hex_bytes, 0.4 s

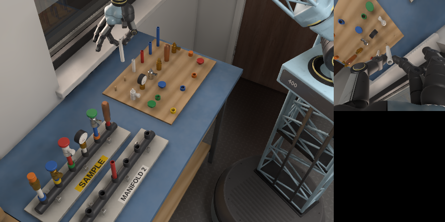R -170 893 1157, -5 100 -1, -97 -5 -24, 8, tips 0 -16 175, 30 95 176, 0 15 178, -30 99 175. Base. Camera 1154, 2 75 66, 100 -2 0

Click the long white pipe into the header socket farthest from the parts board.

B6194C4ED7F57E58D8FFF8008008008008008008008008008007ED804800800800
